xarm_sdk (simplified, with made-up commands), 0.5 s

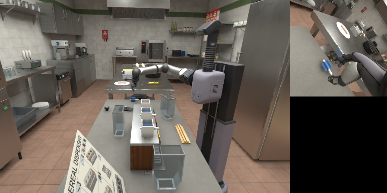R 399 -508 134, 0 1 -100, -24 -97 -1, 38, tips 13 14 105, 20 64 105, 5 65 105, -8 34 55. Base. Camera 859 824 563, -38 -87 -33, -92 39 2
arm.set_servo_cartesian([399.2, -508.3, 134.0, -179.3, -0.1, -13.9])
arm.set_gripper_position(401)
arm.move_thumb(12.7, 13.9, 104.7)
arm.move_index(20.3, 64.5, 105.0)
arm.move_middle(5.5, 64.6, 105.5)
arm.move_ring(-8.1, 34.1, 55.0)
base.move(0.0, 0.0, 0.0)

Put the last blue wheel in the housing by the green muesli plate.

arm.set_servo_cartesian([389.8, -564.1, 72.4, -180.0, 0.0, -30.2])
arm.set_gripper_position(400)
arm.move_thumb(12.8, 13.6, 103.9)
arm.move_middle(5.4, 64.8, 104.7)
arm.move_ring(-8.2, 34.1, 55.1)
